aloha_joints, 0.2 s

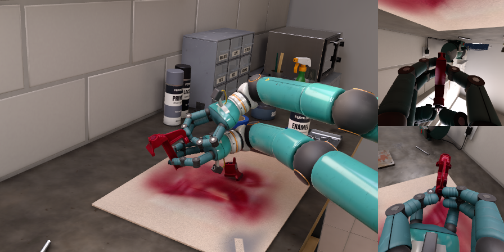R joints 150 -13 132 86 128 87 159, 675 -4 154, 47 71 -53, 88 -43 20, 6, tips 0 -13 128, 12 10 130, -12 10 129. L joints 129 -4 -121 27 -118 99 -160, 693 25 108, 58 79 -19, -81 59 -3, 3, tips 0 10 144, 12 -11 146, -12 -10 145. Torso joints 394. Camera 213 851 557, 45 -82 -35, -86 -50 7
[2.245, -0.071, -2.113, 0.476, -2.051, 1.728, -2.800, 0.02, 0.000, 0.010, 0.144, 0.012, -0.011, 0.146, -0.012, -0.010, 0.145, 2.624, -0.227, 2.309, 1.502, 2.233, 1.513, 2.775, 0.05, 0.000, -0.013, 0.128, 0.012, 0.010, 0.130, -0.012, 0.010, 0.129, 0.394]

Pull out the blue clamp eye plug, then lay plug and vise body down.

[2.246, -0.070, -2.113, 0.479, -2.052, 1.730, -2.799, 0.00, 0.000, -0.022, 0.125, 0.012, 0.026, 0.121, -0.012, 0.019, 0.127, 2.624, -0.227, 2.309, 1.503, 2.233, 1.514, 2.774, 0.03, 0.000, -0.013, 0.130, 0.012, 0.012, 0.131, -0.012, 0.012, 0.130, 0.394]
